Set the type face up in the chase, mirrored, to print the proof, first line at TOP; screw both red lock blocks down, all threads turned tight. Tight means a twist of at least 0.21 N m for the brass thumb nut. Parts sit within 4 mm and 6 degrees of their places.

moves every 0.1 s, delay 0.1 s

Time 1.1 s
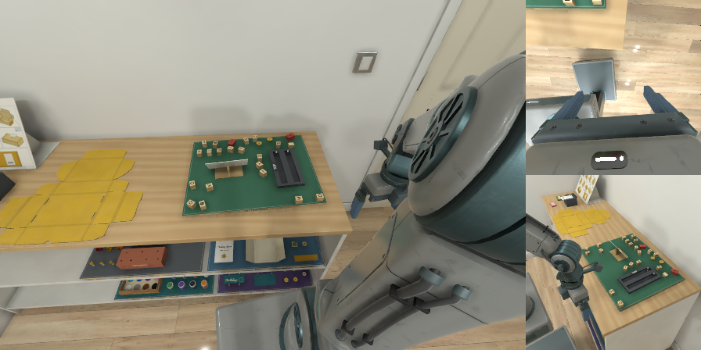C547 R578625338500600500598500519110e540521273

hold
B495500500
B482500501
B466500501
B455500502
B455500502
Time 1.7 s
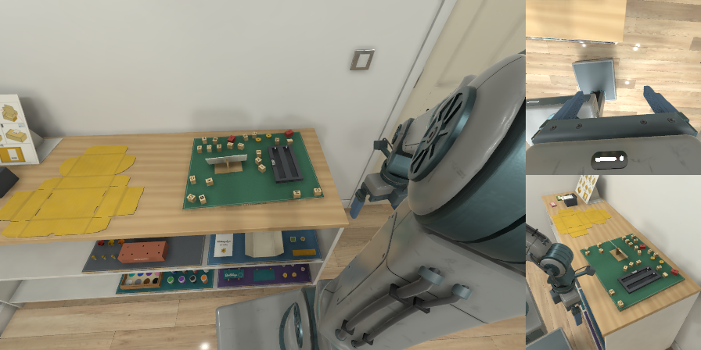C547 R578625338500600500598500519110e540521273

B464500502
B480500501
B494500503
B502500510
B503500522
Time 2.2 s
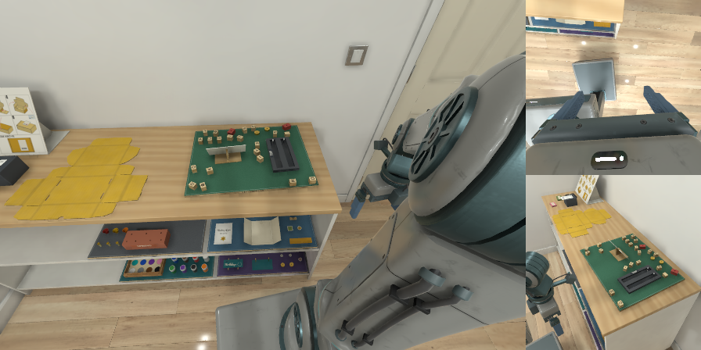C547 R578625338500600500598500519110e540521272

B502500534
B501500543
R499500500 B501500551
B502500559
B503500567
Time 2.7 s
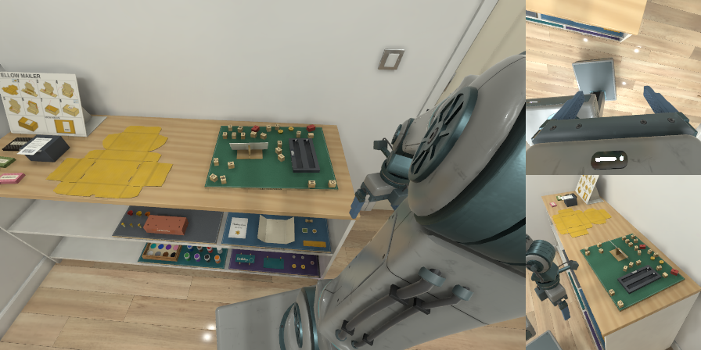C547 R578625338500600500598500519110e540521273

R500500501 B503500572
B503500577
B503500580
B503500581
B503500581
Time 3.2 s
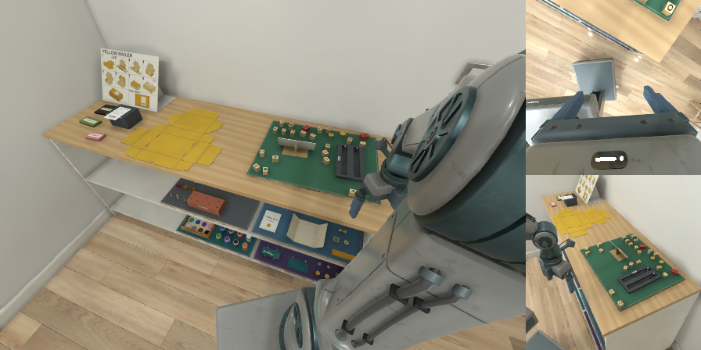C547 R578625338500600500598500519110e540521273

B503500580
B502500577
B502500572
B503500566
B503500559
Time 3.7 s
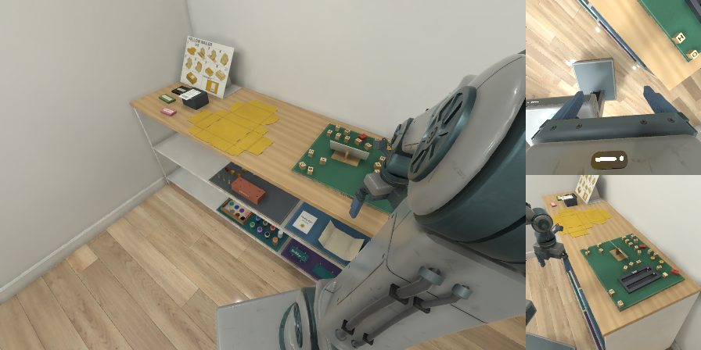C547 R578625339500600500598500519110e540521273

B502500551
B501500542
B501500532
B501500521
B501500511
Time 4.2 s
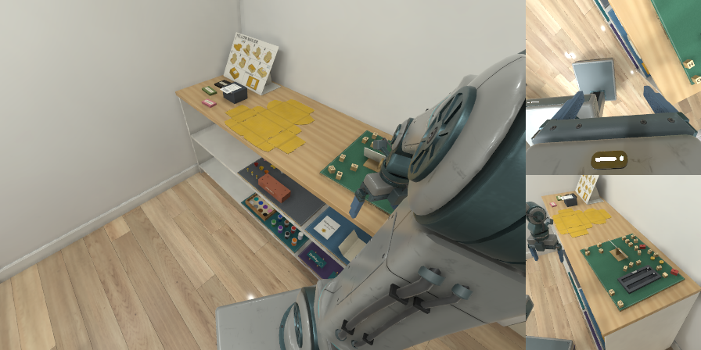C547 R578625338500600500598500519110e540521273

R501500499 B501500500
B503500490
B507500479
B511500469
B514500461
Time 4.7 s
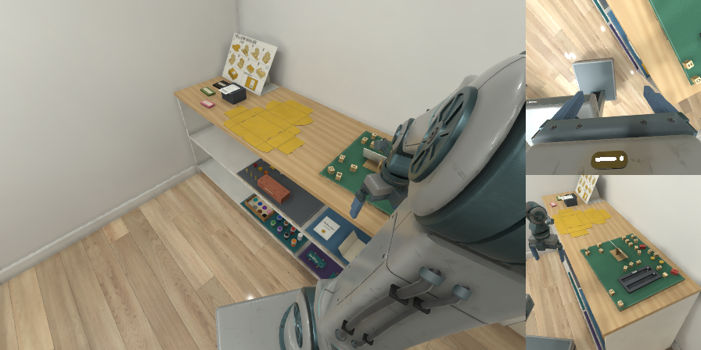C547 R578625338500600500598500519110e540521273

B517499453
R501500500 B520499446
B522499440
B524499435
B526498428
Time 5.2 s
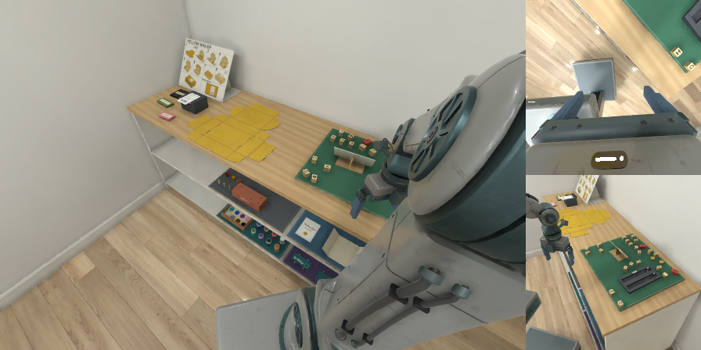C547 R578625338500600500598500519110e540521273

B528498423
B529498421
B530498420
B530498418
B530498418
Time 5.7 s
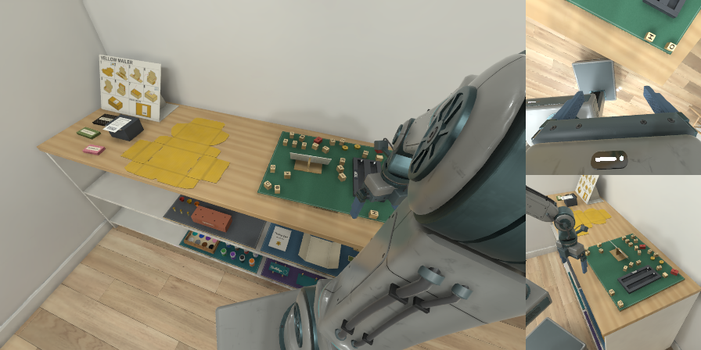C547 R578625338500600500598500519110e540521273

B529498420
B528498422
B527498426
B526498431
B523498438
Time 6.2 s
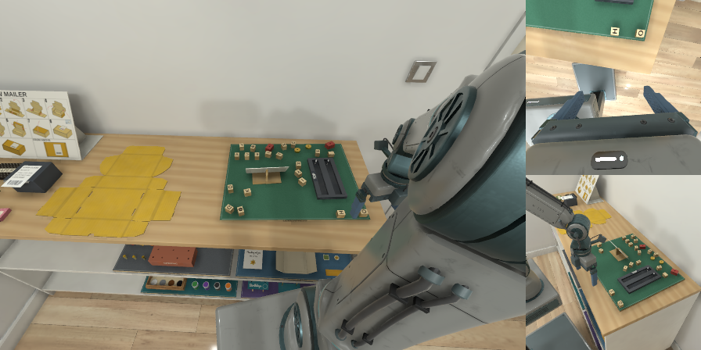C547 R578625338500600500598500519110e540521273

B520498445
B518499453
B515499461
B512499468
B508499476
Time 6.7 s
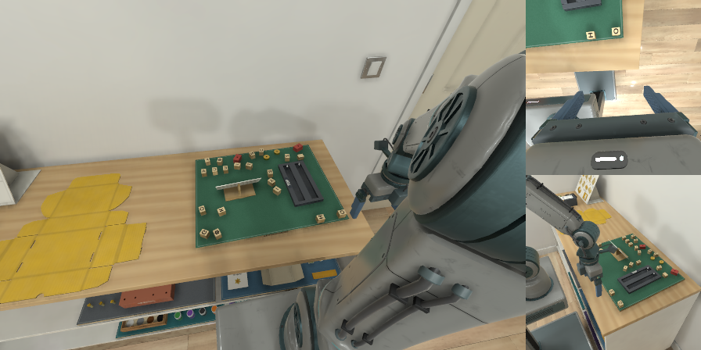C547 R578625338500600500598500519110e540521273

B505499486
R499500500
hold
hold
hold
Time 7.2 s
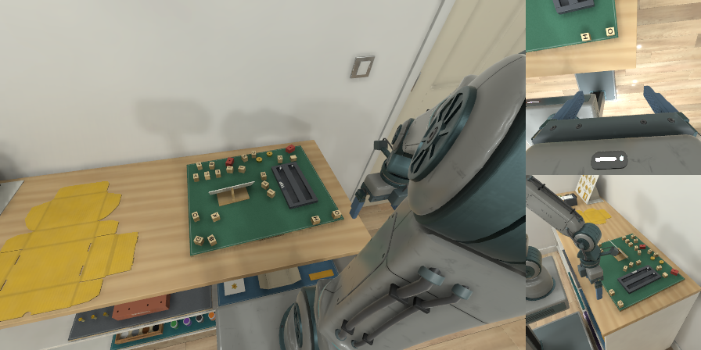C547 R578625338500600500598500519110e540521273

R495500505500499500460 B500500500
R488500511500499500460
R478500521500498500460
R469500530500496500466
R460502538500495500500
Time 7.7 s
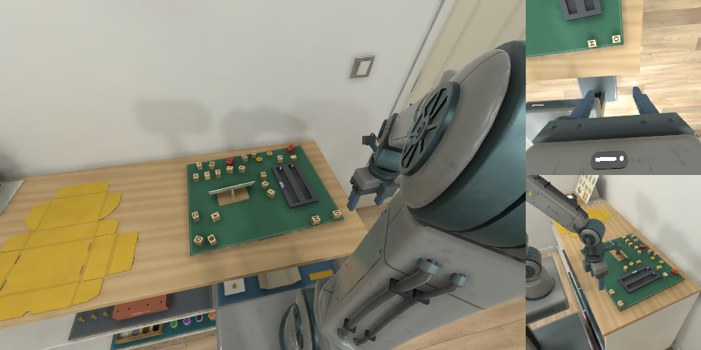C547 R569625347500600500597500523070e539521277

R455504543500494500500
R453508545500494500500
R452511545501494500500
R452514545501494500500
R452515545500494501500
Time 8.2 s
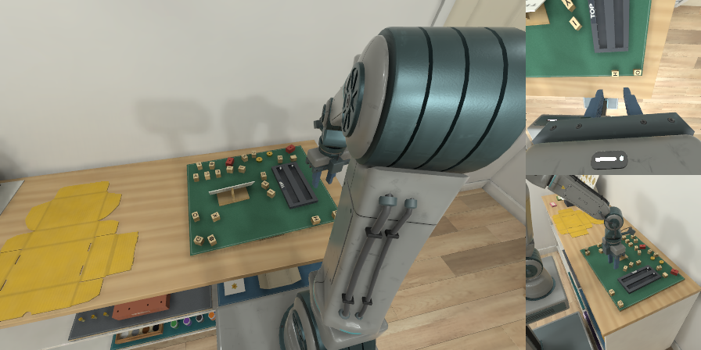C547 R544630370501600500594499533036e533523297

R453516546500494501500
R453516546501495500500
R453515545501495500500
R453515545501494500500
R453516546501494501500
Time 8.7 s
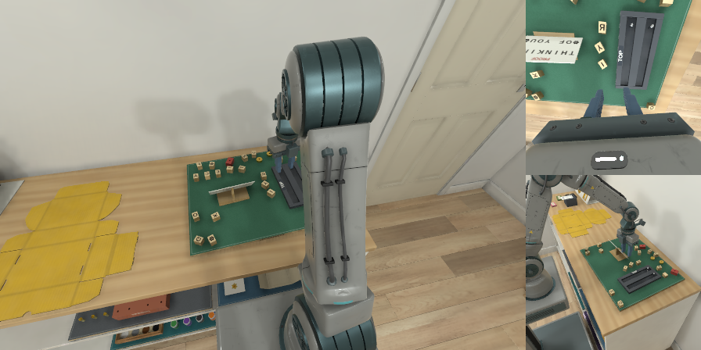C547 R518639395501600499590500543036e522533320

R454515545501494501500
R458514541500495500500
R464513535500496500500
R475510525501497500500
R486505515501498500500
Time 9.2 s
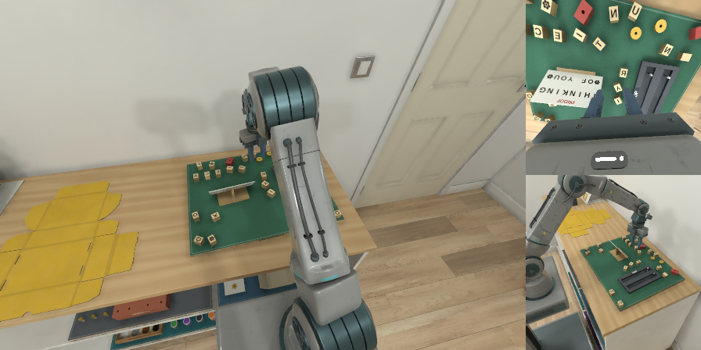C547 R497646414501600499586500551036e512548336

R494501507
hold
R500500500
hold
R500500499500499500500
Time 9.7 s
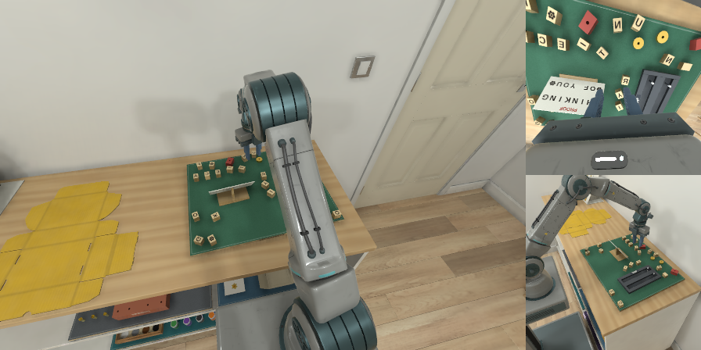C547 R496647416500600500586500551036e511549338

R497497494500494500500
R492495487500488500500
R484495475500478500500
R477497463500467500500e498481477
R470497452500458500500
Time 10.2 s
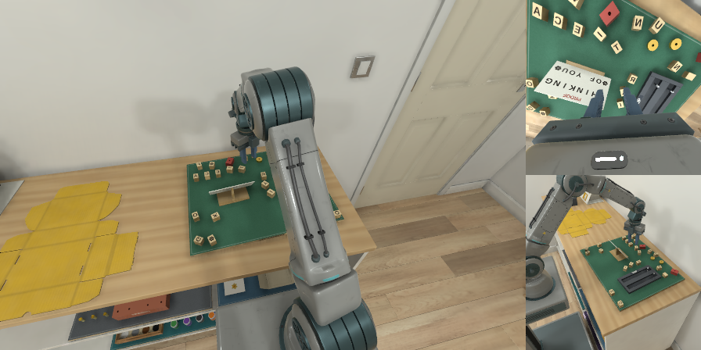C547 R489645406500600500565500576036e511544331

R466499446500452500500
R465500445500450500500
R465501445500450500500
R465504445499450500500
R465511445499449499500
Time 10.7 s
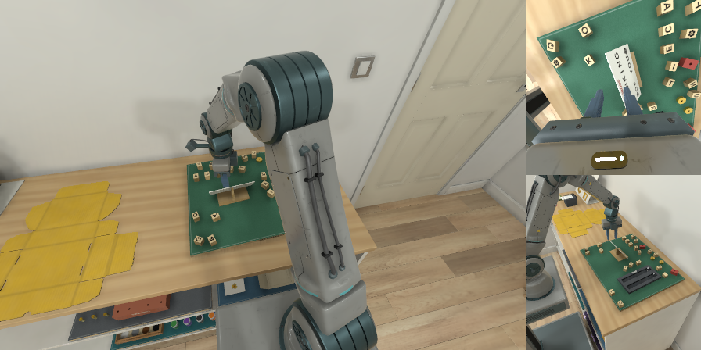C547 R470646376500600500478500598036e512534318

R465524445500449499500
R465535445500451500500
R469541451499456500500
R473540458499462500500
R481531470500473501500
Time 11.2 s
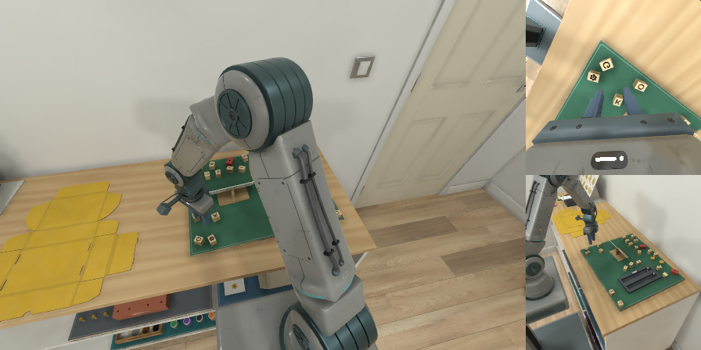C547 R453663349501600500411500546036e503538319

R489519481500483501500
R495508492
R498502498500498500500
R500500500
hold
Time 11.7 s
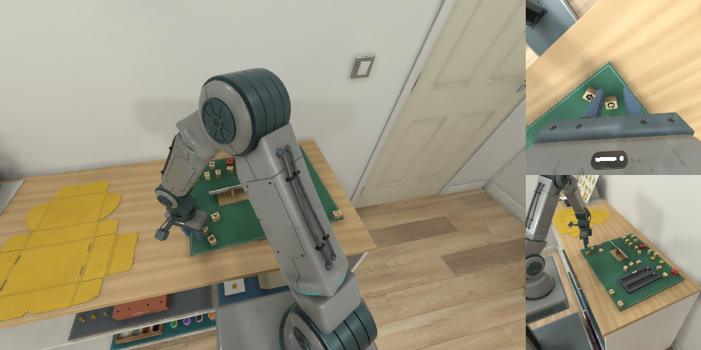C547 R450669344500600500405500532036e499540320

hold
hold
R501500501500505500496
R502500503500512500500
R502499504500523500500
R503499506500532500500
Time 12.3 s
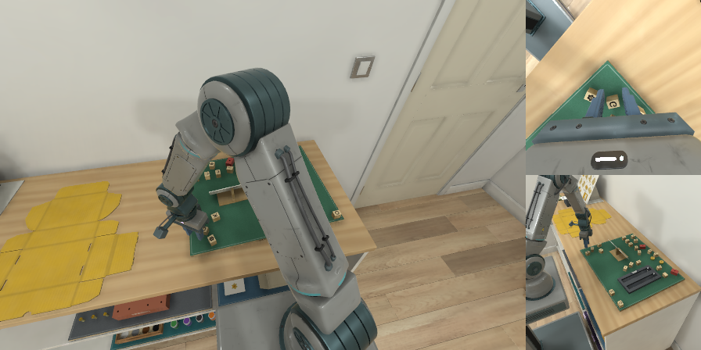C547 R450669345500600500413500549032e499540319

R505500507500541500500e492499490
R505500508500546500500e491499490
R505500509500548501500e492499491
R506500509500548501500
R505500508500544500500
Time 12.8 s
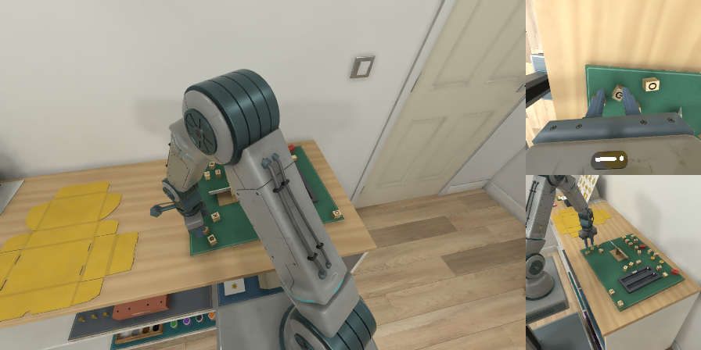C547 R453669349500600500479500598032e495539314

R503499506500537500500
R503500504500526500500
R503500503500516500500
R501500501500507500500
R500500501500502500500
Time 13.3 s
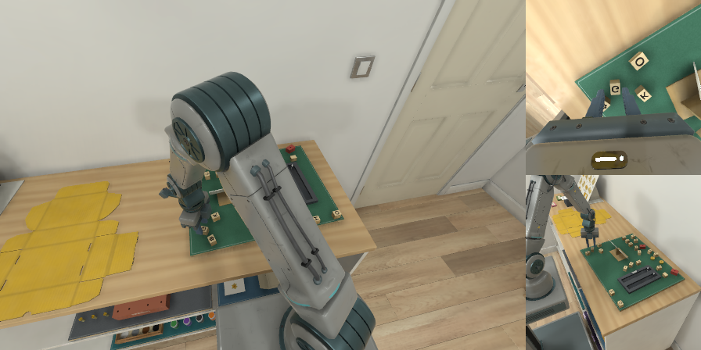C547 R454668351500600500522500598032e493540312

hold
hold
R500502501500501500497
R500504503
R499508503
R500510501
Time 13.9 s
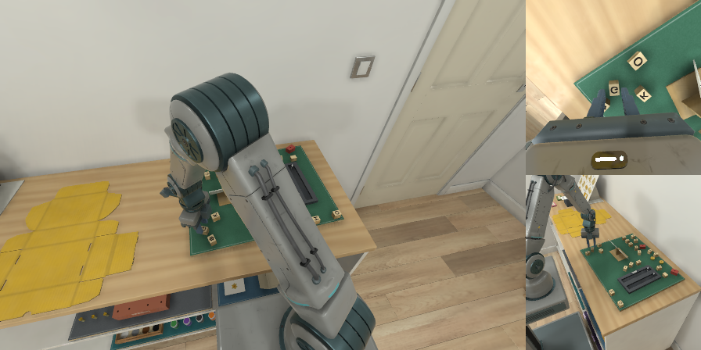C547 R454670352500600500523500597029e492541314

R500510500
R500508500
R500506500
R500503500500500500482
hold
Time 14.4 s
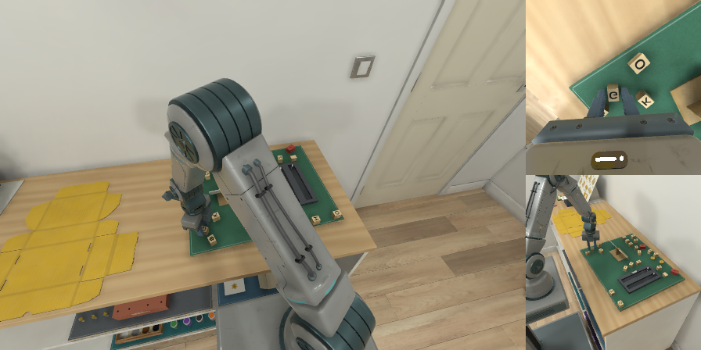C547 R454674352500600500523500597026e490543316

R500500500
hold
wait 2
R500494500
R501487500500502500500
R503481501500508500500
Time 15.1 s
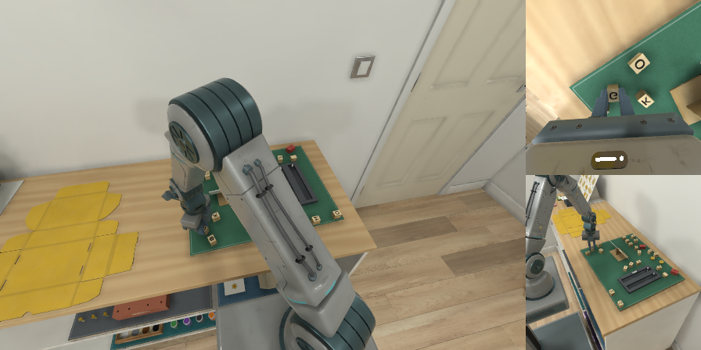C547 R454672352500600500524500597019e491542314

R506479501500516500500
R509485503500527500500
R513493504499536500500
R515499505500542500500
R516500505500546500500
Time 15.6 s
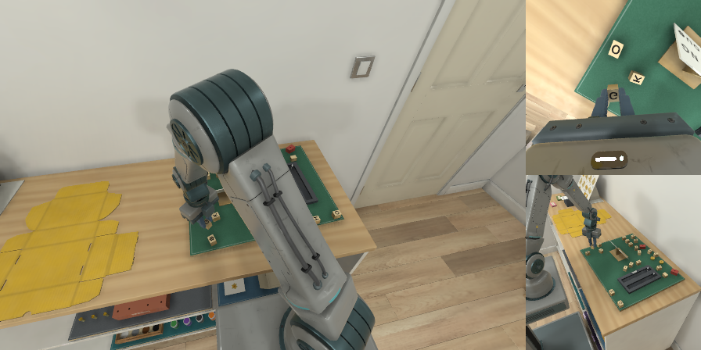C547 R460665354500600500571500571019e493538309

R516500505500547500500
R517500506500547500500e494500492
R517501506500546500500e493501493
R516503505500546500500e493502496
R515511505500542500500e490506501
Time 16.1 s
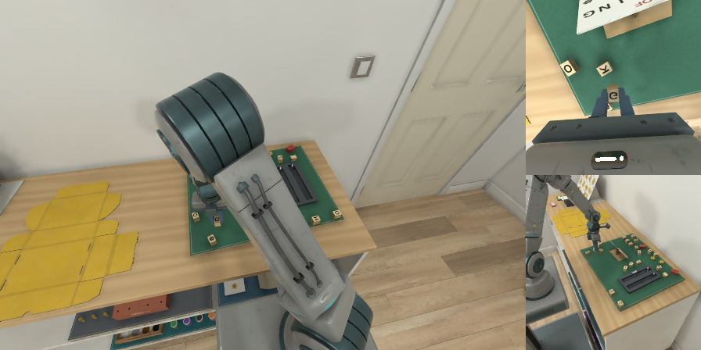C547 R469666357500600500600500491019e490538306

R512518504500536500500
R508519503500525500500
R505515502500515500500
R503509501500508500500
R501504500
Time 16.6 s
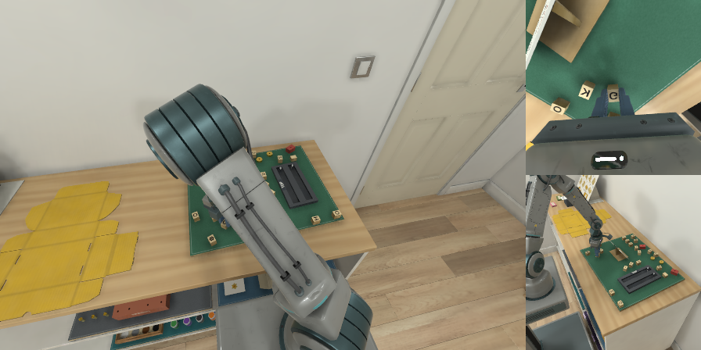C547 R473674359500600500587500450019e485543309

hold
hold
R500500500500499500517
hold
hold
hold
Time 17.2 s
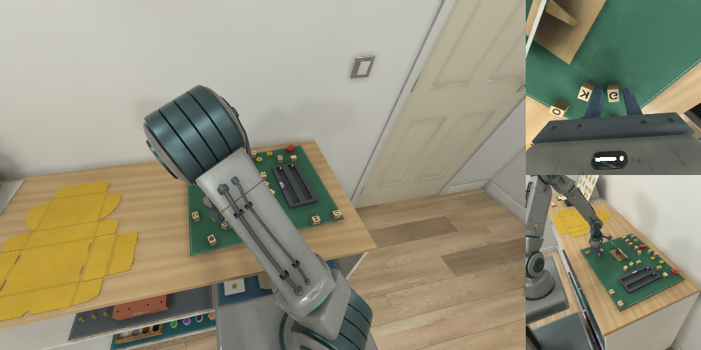C547 R473674359500600500587500451036e485543310

R500499500
R500495500
R500489500500498500500
R500484500500492500500
R501483500500484500500
R500489500500472500500
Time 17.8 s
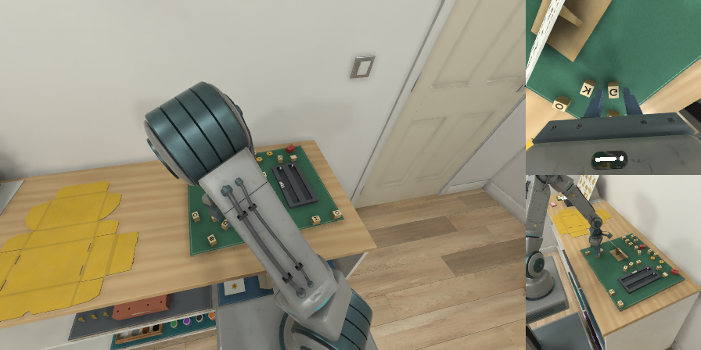C547 R473669359500600500591500458036e489539307

R500496501500462500500
R499500501500456500500
R499500501500453500500
R499500500500451500500
R500500501500451500500
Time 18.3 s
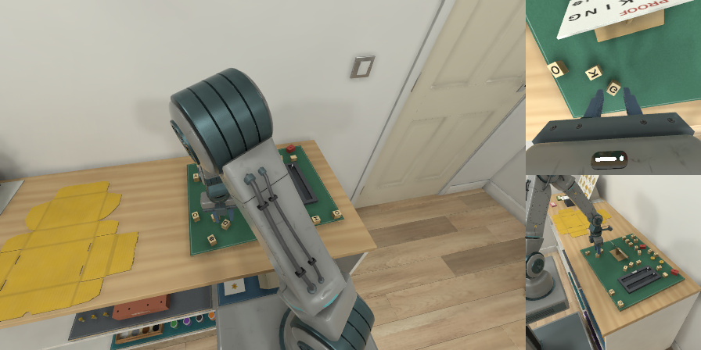C547 R472667359500600500595500532036e496538311

R500501501500456500500
R500502500500463500500
R499504500500473500500
R500505500500483500500
hold
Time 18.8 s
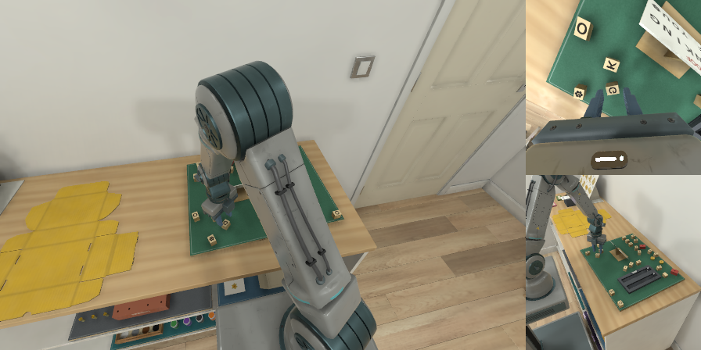C547 R472669359500600500553500585036e500538316

R500501500500498500500
hold
hold
R499505499
R498510499
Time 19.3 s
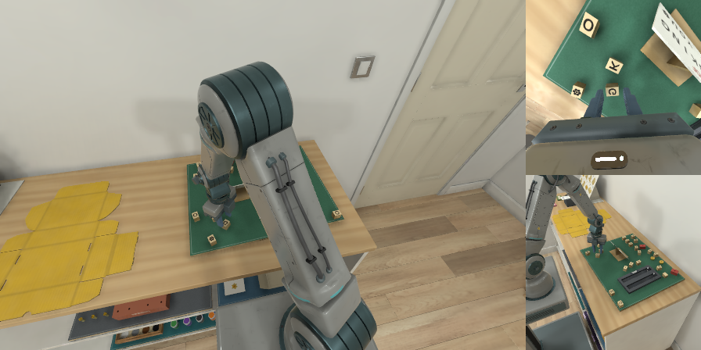C547 R472669359500600500549500587036e499538317

R499512499
R500510500
R500507500
R500503500500501500481
hold
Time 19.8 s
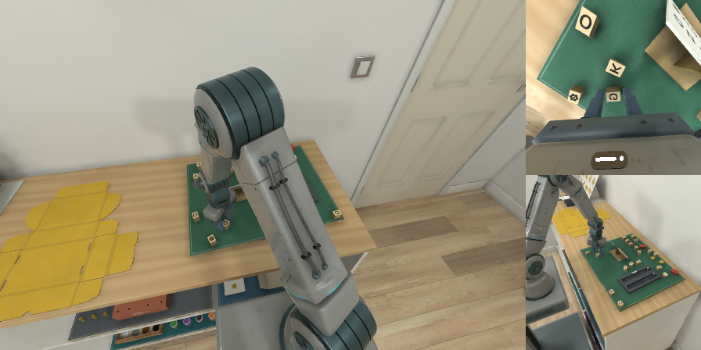C547 R472674359500600500550500587036e497541319

R500500500
hold
hold
hold
R500493500
R502486501e504493490
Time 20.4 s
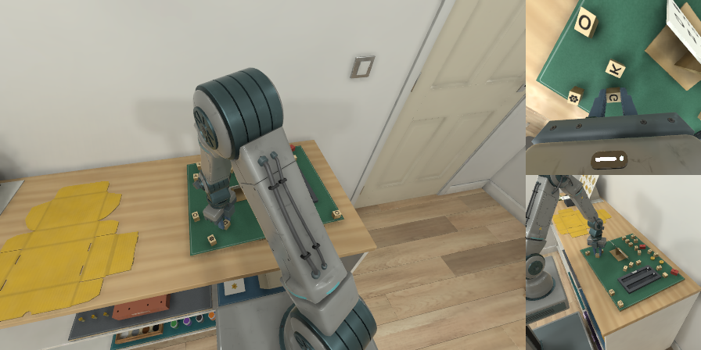C547 R472674359500600500550500587025e498540318

R510479503500503501500
R519476508500507501500
R533482514499511501500
R543491519499515502500
R551497523498518503500
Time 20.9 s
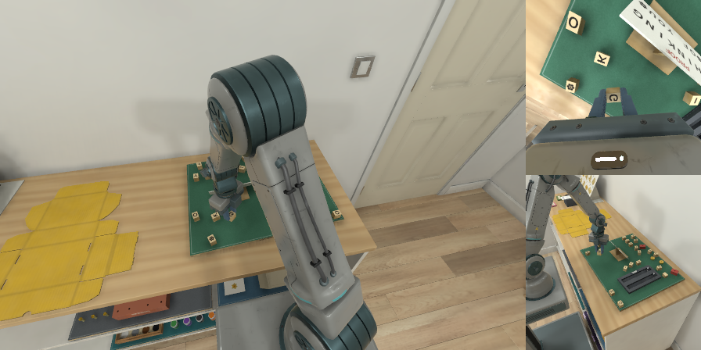C547 R482664363498600500560501580025e507535316

R554499524498519503500
R555500525498520502500
R555500525498520502500
R555500525498520502500
R555501525498519502500
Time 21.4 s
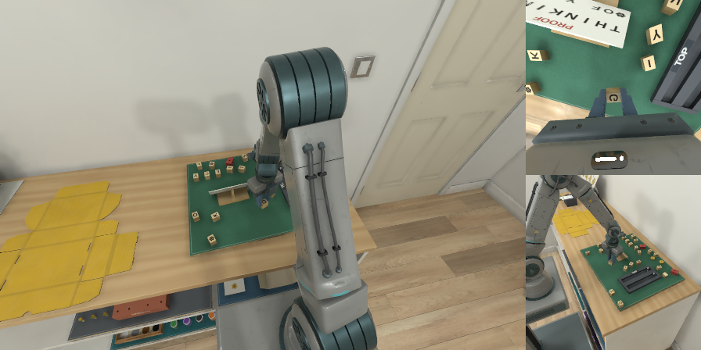C547 R511664377493600497585508552025e521536324

R549504522498517502500
R542507519499515502500
R530508513499511501500
R518508508499507500500e504508512
R508506503e500505507
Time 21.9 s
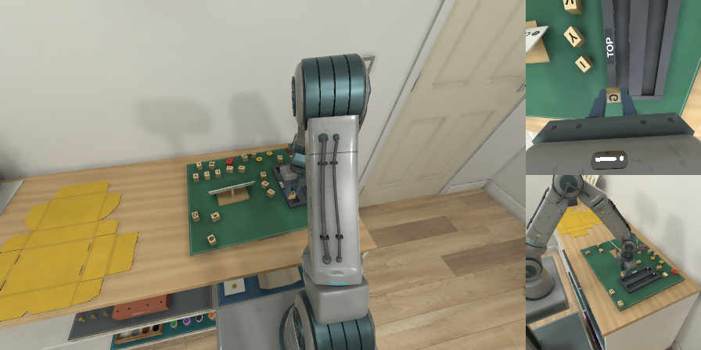C547 R533667386488599497595512527025e529541333

Re499502502
hold
hold
R500500500
R501502499499500500500
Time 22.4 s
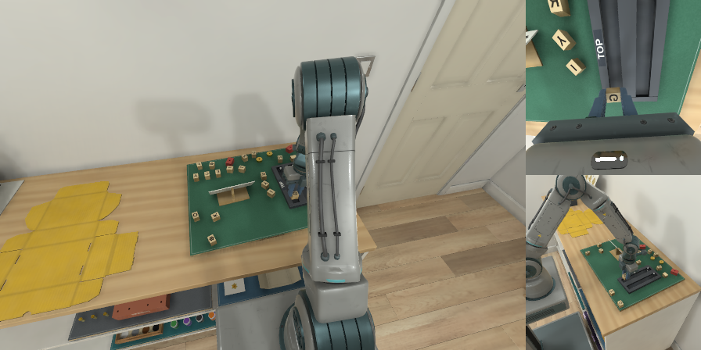C547 R534668387489599497596512526025e529541333

R503503498498499500500
R504504497498499500500
R503504497498499500500
R501504498
R501503499
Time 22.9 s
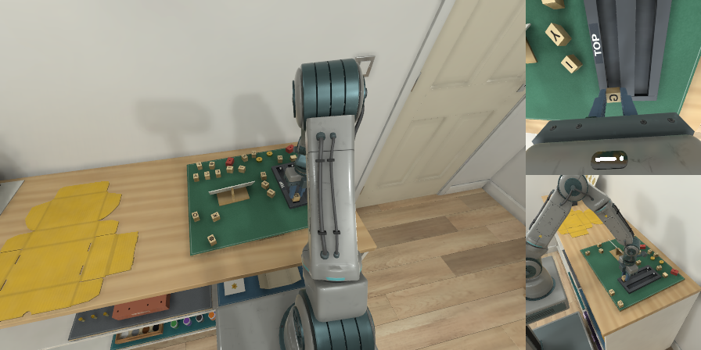C547 R536670386489599493595513527025e530543335

R502502499
R502503499501500498500
R501504499502500495500
R500504499502500493500
R499504499502500493500
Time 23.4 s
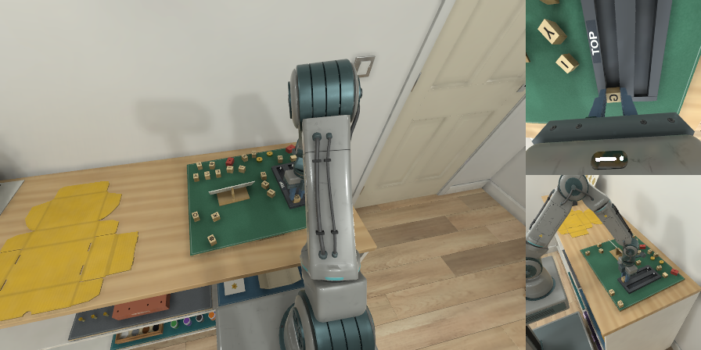C547 R536672385495600496596506527025e527543335

R499505499501500494500
R499503499501500497500
R499502499501500499511
hold
R500500500
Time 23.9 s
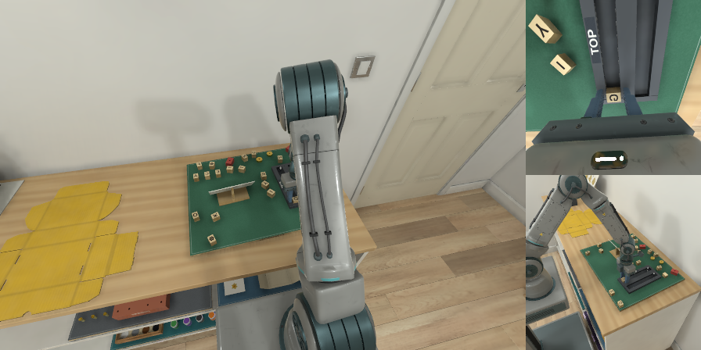C547 R536673385501600497596500527036e523543335

hold
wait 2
R500494500
R500487502500499500500
R498481511500493500500
R496479522500486500500
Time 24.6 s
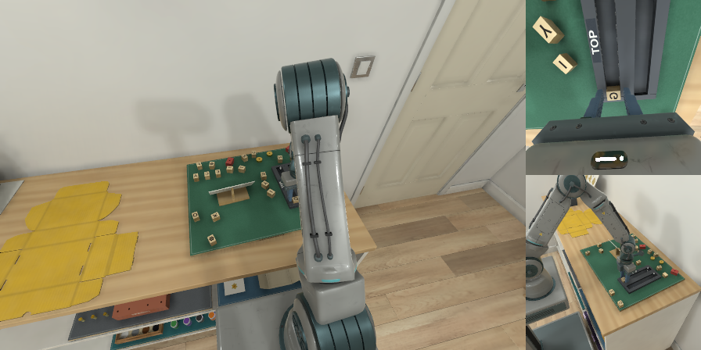C547 R536669386501600497596500529036e523542333

R493485537500476500500
R491493550500467501500
R489498559500462501500
R489500563501459501500
R488500564501458501500e506536533
